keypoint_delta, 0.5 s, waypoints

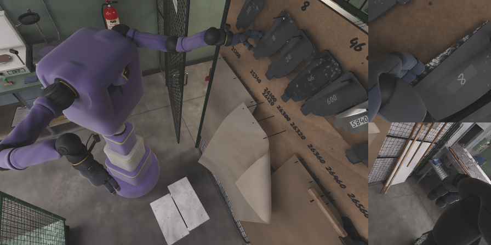R -240 765 249, 0 100 0, 74 0 -68, 83, tips 17 -11 104, 26 92 107, 7 92 107. L 350 541 786, 75 11 -65, -66 6 -75, 69, tips 17 1 105, 26 -83 106, 7 -83 106. Camera 2338, 5 83 56, 100 -5 0

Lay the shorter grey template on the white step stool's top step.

R499500500 L504512509508471509484481478t500490500i500510500m500510500
